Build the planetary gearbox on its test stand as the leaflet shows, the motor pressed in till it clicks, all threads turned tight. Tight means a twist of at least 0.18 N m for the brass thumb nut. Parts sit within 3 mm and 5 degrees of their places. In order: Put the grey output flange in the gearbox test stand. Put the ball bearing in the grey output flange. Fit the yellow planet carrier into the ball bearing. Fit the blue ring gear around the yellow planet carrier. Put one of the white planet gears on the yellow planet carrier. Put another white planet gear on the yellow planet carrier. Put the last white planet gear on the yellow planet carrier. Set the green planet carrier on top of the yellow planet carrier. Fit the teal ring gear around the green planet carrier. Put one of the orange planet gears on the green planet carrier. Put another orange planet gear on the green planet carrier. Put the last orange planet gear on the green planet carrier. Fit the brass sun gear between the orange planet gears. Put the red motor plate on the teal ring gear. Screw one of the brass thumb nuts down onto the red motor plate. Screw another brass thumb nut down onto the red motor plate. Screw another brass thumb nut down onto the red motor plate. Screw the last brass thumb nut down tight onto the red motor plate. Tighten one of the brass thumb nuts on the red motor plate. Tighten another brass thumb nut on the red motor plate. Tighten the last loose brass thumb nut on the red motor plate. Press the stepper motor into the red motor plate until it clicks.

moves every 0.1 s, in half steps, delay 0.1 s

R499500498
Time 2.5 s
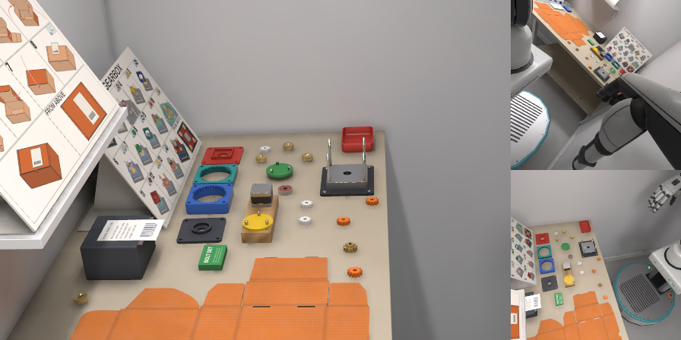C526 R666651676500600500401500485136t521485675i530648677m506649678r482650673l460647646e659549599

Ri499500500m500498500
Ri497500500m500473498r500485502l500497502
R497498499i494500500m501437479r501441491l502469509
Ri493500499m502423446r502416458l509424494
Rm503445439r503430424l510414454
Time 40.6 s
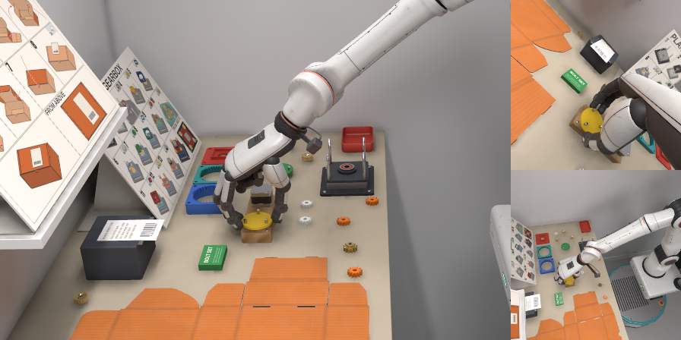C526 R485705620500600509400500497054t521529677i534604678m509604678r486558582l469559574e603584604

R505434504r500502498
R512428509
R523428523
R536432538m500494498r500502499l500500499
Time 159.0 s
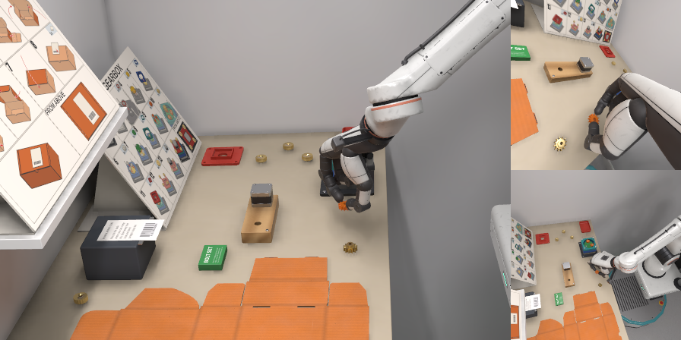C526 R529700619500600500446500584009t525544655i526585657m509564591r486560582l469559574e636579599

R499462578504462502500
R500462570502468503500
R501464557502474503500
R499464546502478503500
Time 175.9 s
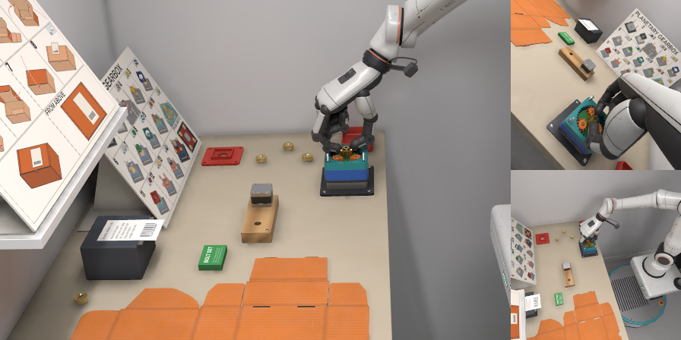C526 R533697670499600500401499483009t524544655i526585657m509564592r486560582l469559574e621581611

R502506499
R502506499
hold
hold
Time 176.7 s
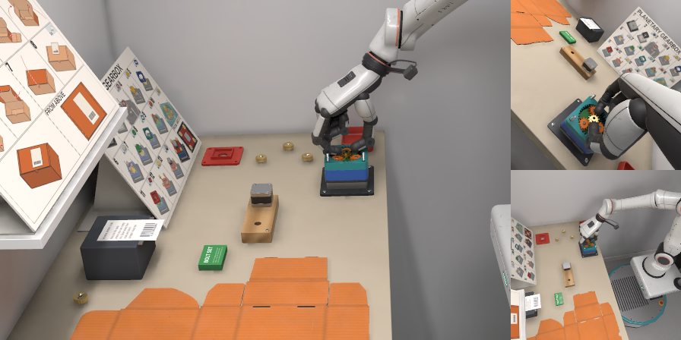C526 R533699670499600500402499483008t524545655i526585657m509564592r486560582l469559574e621581612

R503498500500488500500
R501498502500506500500
R500500503500524500500
R498500501500514500500
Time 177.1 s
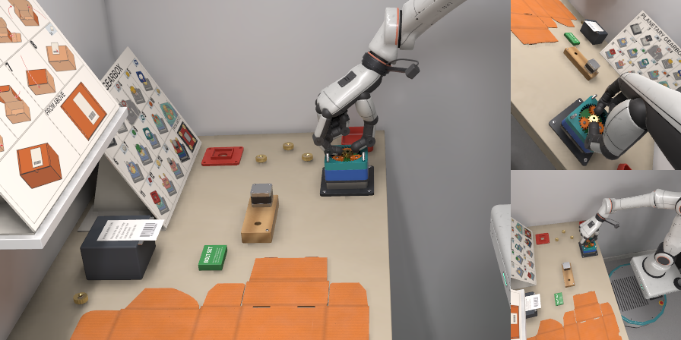C526 R533699670499600500402499480008t524545655i526585657m509564592r486560582l469559574e620581613

R497498500500492500500
R499498498500482500500t501505497i500496499
R499500498500484500500
R500500497500504500500
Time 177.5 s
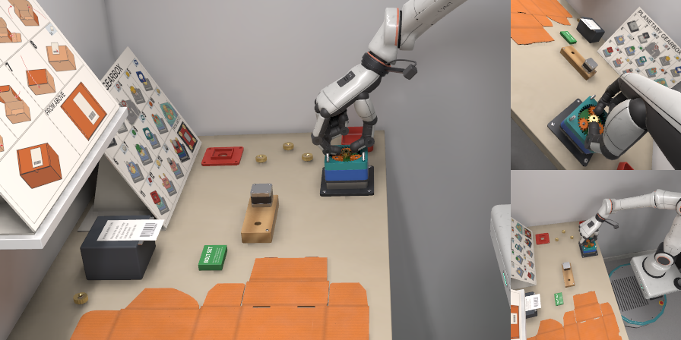C526 R533699670500600499402500480008t524545655i525585657m509564592r486560582l469559574e620581613

R502500496500524500500
R504498495500514500500
R503498498500494500500
R501498502500490500500
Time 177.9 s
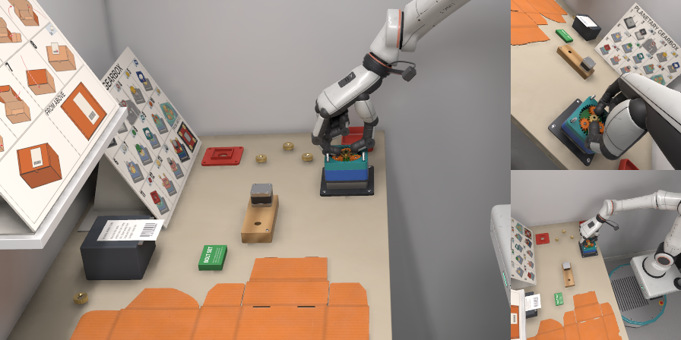C526 R533699669500600499401500487008t524545654i525586658m509564592r486560582l469559574e621581611

R500500503
hold
hold
hold
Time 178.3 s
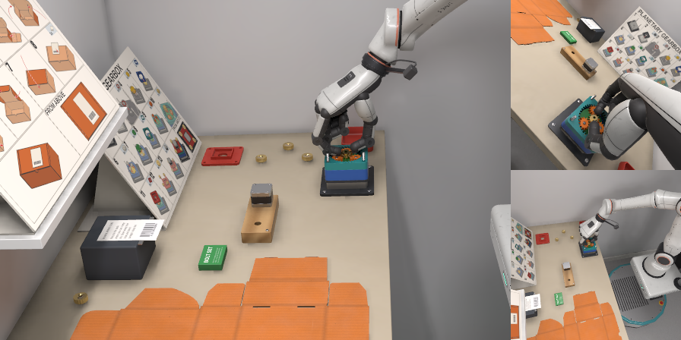C526 R533699670500600499402500482008t524545654i525586658m509564592r486560582l469559574e620581612

hold
R502494499
R502490499
R500488500
R500492500
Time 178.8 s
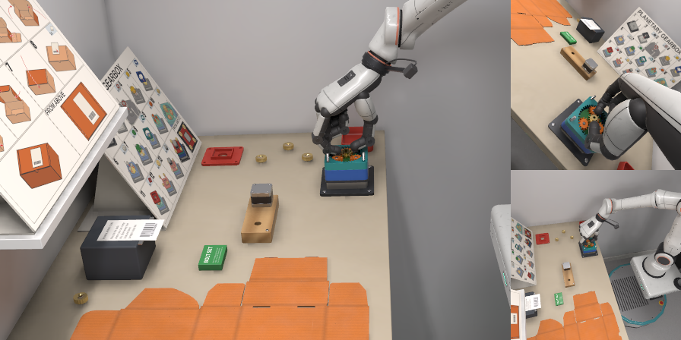C526 R533698669500600499402500482008t524545654i525586658m509564592r486560582l469559574e621581612

Rt501504499
hold
R500498500
hold
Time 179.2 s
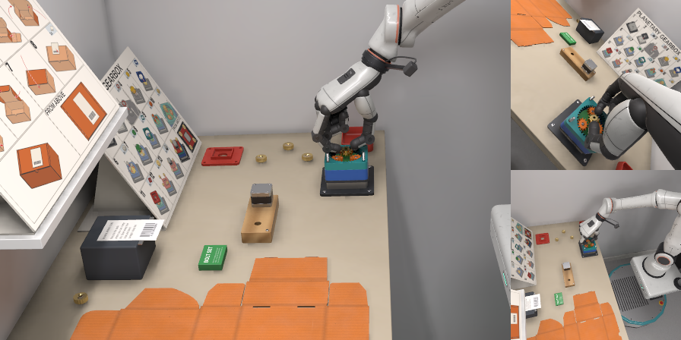C526 R533697670500600499402500482008t525545654i525586658m509564592r486560582l469559574e621581612

R500498500497500500500
R501500504479498499500
R502500509459496496500
R500502510455496494500
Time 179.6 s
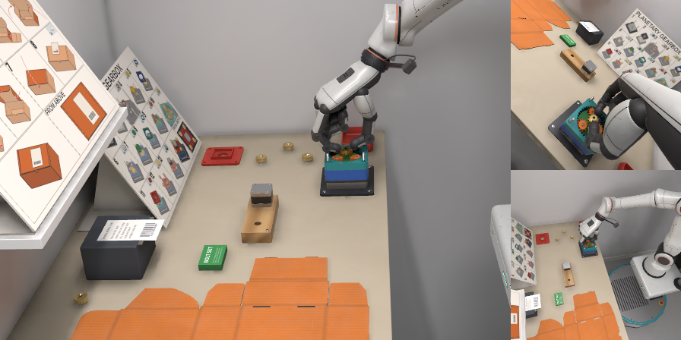C526 R533697669500600493402499482008t525545654i525586658m509564592r486560582l469559574e619581615

R500502507462496493500
R500502503479498496500
hold
hold
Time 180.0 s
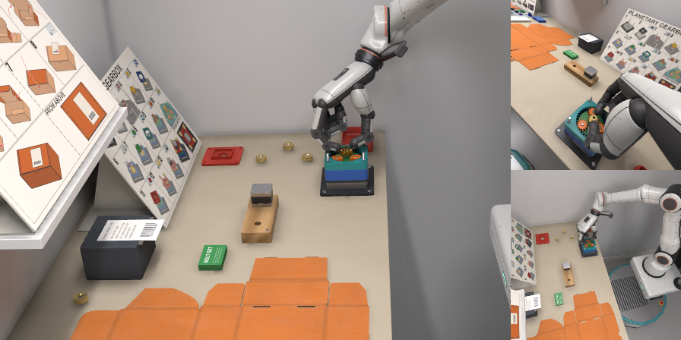C526 R533697670505595468402498479008t525545654i525586658m509564592r486560582l469559574e612586628

Rt500504499i501495497
hold
hold
hold
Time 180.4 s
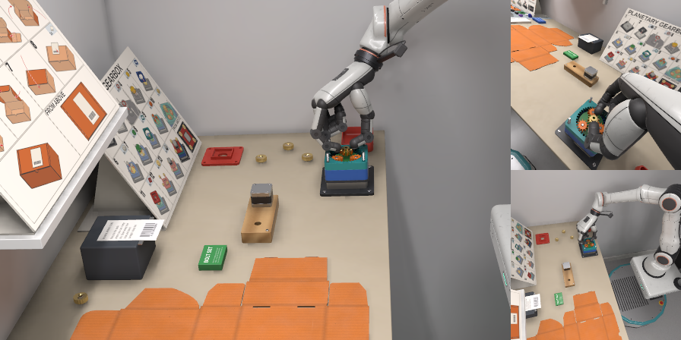C526 R533697670505595468402498479008t525545655i525585657m509564592r486560582l469559574e612587628

R500498497
hold
hold
hold
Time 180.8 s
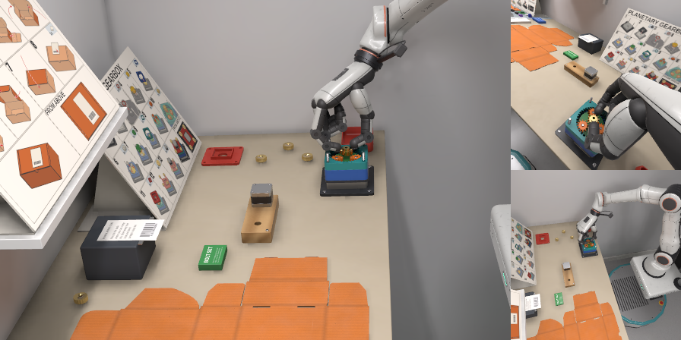C526 R533697670505595468402498479009t524544655i525585657m509564592r486560582l469559574e612586628

R502498493528500504500
R502498489559502508500
R504496485563502510500
R503500490538502507500
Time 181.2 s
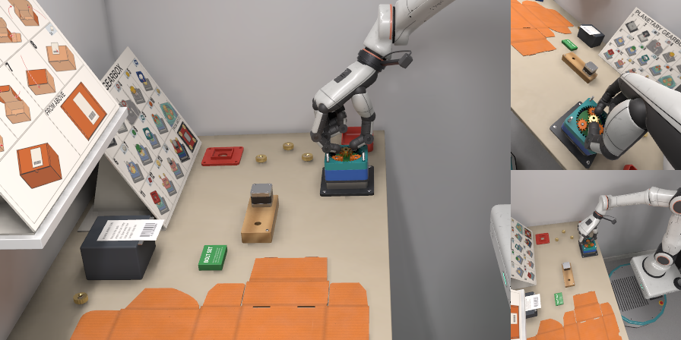C526 R533698670501600493402500480009t524544655i525585657m509564592r486560582l469559574e617583618

R500502497
R500504500
R502504499500498500500
R502502499
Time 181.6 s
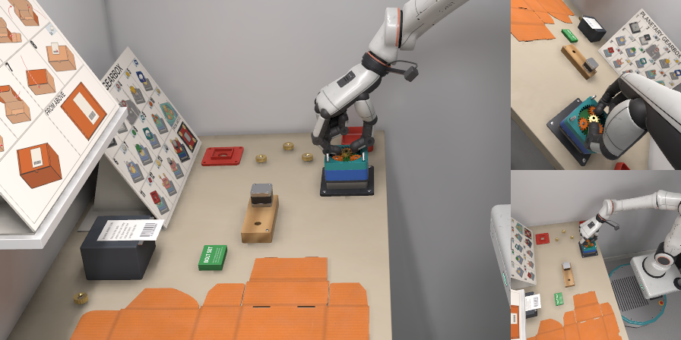C526 R533698670499600504402500481009t524544655i525585657m509564592r486560582l469559574e621581611

hold
hold
R502500499
R504500495
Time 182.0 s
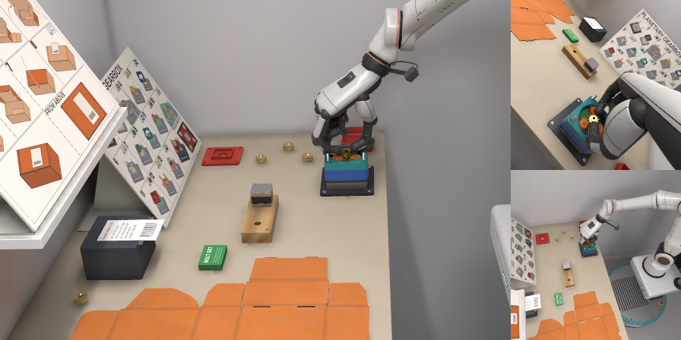C526 R533699670499600504402500480009t524544655i525585657m509564592r486560582l469559574e621581611

R503498498500492500500
R503498500500488500500
R501500504500506500500
R500500503500524500500
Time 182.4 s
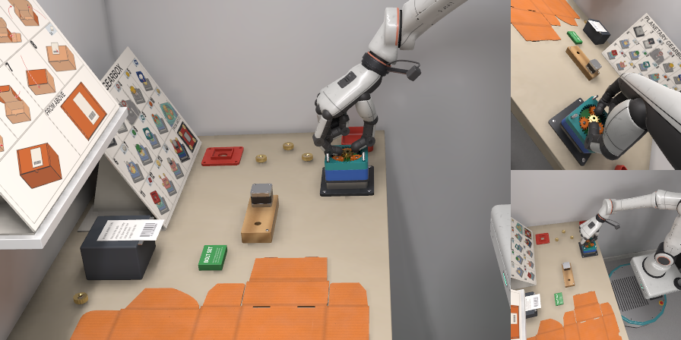C526 R533699669499600504403500476009t524544655i525585657m509564592r486560582l469559574e621581612

R498498501500512500500
R497498500500492500500
R496500498500482500500
R498498497502484499500
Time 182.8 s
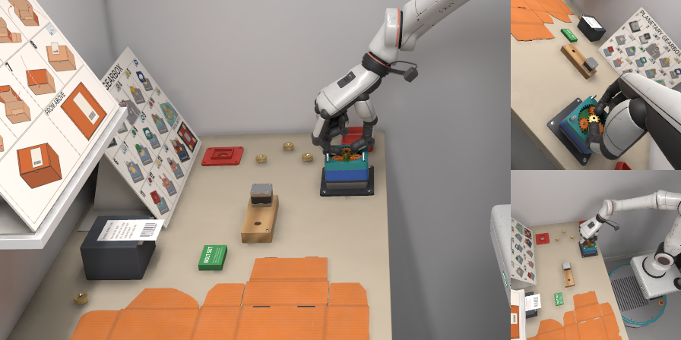C526 R533699670500600504402500480009t524544655i525585657m509564592r486560582l469559574e621581611

R500500497500506500500
R502500496500524500500
R505498496500514500500
R506498498501494502500
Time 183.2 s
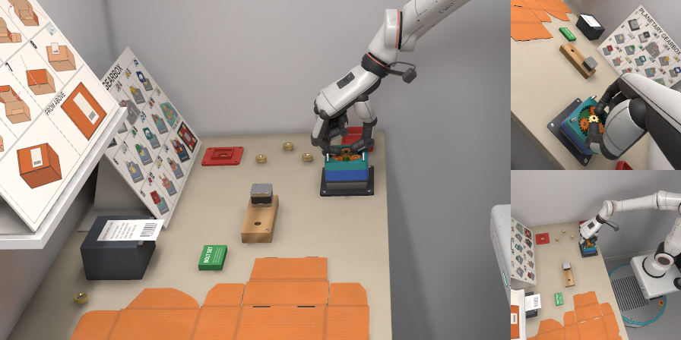C526 R533699669500600504401501485009t524544655i525585657m509564592r486560582l469559574e622580610

R503500500501490502500
R500500503
hold
hold
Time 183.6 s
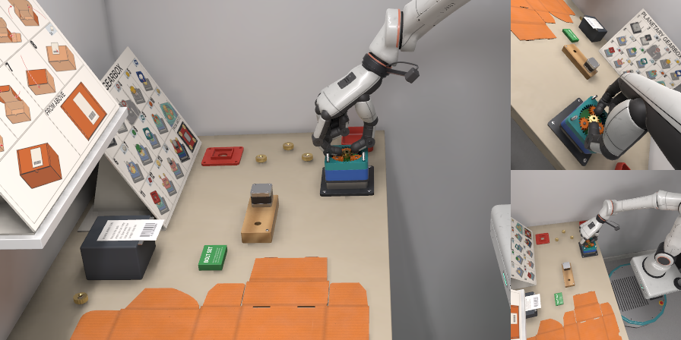C526 R533699669499600504402500480009t524544655i525585657m509564592r486560582l469559574e622580610

hold
hold
R500494500
R500490500
R502488499i501496499
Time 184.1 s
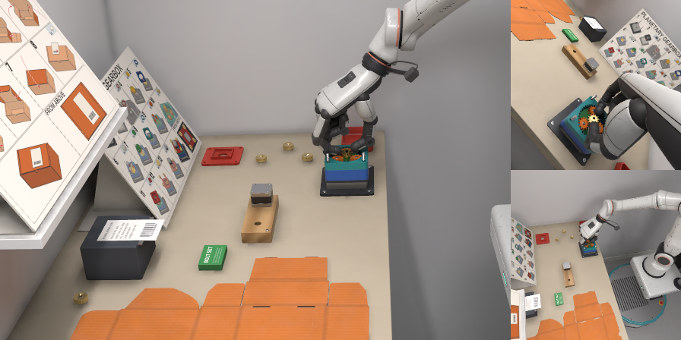C526 R533698670499600504402500480009t524544655i525585657m509564592r486560582l469559574e622581610

R502492499
hold
R500498500
hold
hold
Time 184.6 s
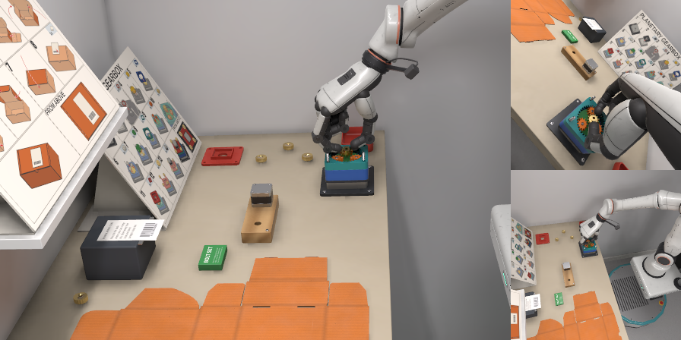C526 R533697670499600504402500480008t524545655i526585657m509564592r486560582l469559574e622580610

R500500503475498494500
R499502508452496489500
R498504514449496489500
R499504508458496491500
